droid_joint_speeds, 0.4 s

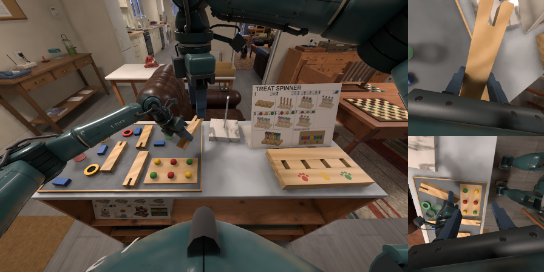R joints 118 10 -91 83 -63 97 -33, 419 17 1172, 0 0 -100, -95 -31 0, 60. L joints 67 34 -68 88 -99 69 14, 548 77 946, 18 -47 -86, -59 -76 29, 43. Torso joints 414. Base. Camera 113 0 1348, 74 0 -67, 0 -100 0

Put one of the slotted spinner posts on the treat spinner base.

[-0.01, -0.15, -0.01, -0.14, 0.00, -0.02, 0.01, 0.45, -0.72, 0.58, 0.44, 0.83, 0.38, -1.06, -0.98, 0.70, 0.000, 0.000, 0.000, 0.000]
